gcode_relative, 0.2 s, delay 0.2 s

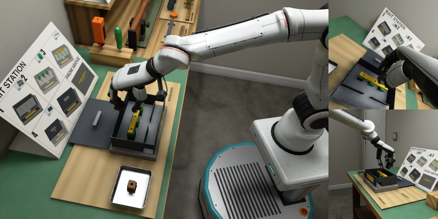R 705 -127 144, 3 -2 -100, 92 -38 4, 23, tips 21 44 177, 34 89 178, 9 89 178, -14 57 94, -30 56 84. Base. Camera 740 451 852, -17 -60 -78, -98 20 6

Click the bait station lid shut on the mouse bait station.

G91 G1 X39.8 Y-16.0 Z-14.0 A0.1 B-0.1 C0.3 S30.0
